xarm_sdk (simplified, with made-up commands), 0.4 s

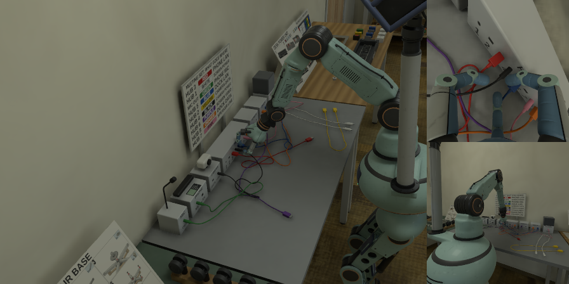R 588 4 857, 56 11 -82, 39 -91 14, 31, tips 0 -24 132, 19 11 133, -22 11 133. Base. Camera -65 1486 1977, 40 -73 -55, -90 -42 -9
arm.set_servo_cartesian([588.0, 4.0, 856.8, 170.0, -33.9, 28.9])
arm.set_gripper_position(187)
arm.move_thumb(0.0, -24.1, 132.4)
arm.move_index(19.2, 11.4, 132.5)
arm.move_middle(-21.6, 11.5, 132.6)
base.move(0.0, 0.0, 0.0)

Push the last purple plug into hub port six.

arm.set_servo_cartesian([538.5, 36.5, 875.5, 164.6, -25.1, 44.5])
arm.set_gripper_position(153)
arm.move_thumb(0.0, -21.4, 132.4)
arm.move_index(18.5, 10.3, 132.5)
arm.move_middle(-18.4, 10.5, 132.7)
